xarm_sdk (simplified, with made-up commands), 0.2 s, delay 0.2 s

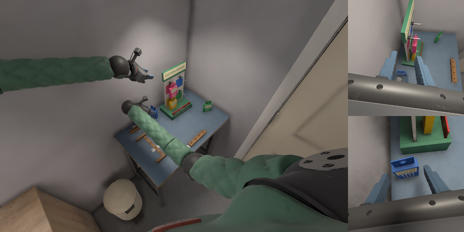R 891 -168 873, 33 -63 -70, -89 -46 0, 69. L 827 -176 1209, 44 -65 -61, -89 -37 -25, 36. Base. Head -23 49. Camera 139 -28 1693, 60 -25 -76, -39 -92 1
right.set_servo_cartesian([891.2, -167.8, 873.3, 179.8, -45.2, -62.4])
right.set_gripper_position(534)
left.set_servo_cartesian([827.4, -176.0, 1208.6, -157.6, -48.5, -84.7])
left.set_gripper_position(282)
base.move(0.0, 0.0, 0.0)
head.move(-22.7, 49.2)

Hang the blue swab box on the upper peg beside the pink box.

right.set_servo_cartesian([905.1, -194.6, 844.2, 180.0, -44.9, -61.8])
left.set_servo_cartesian([827.7, -177.0, 1208.3, -157.6, -48.4, -84.6])
base.move(-0.1, 0.0, 0.0)
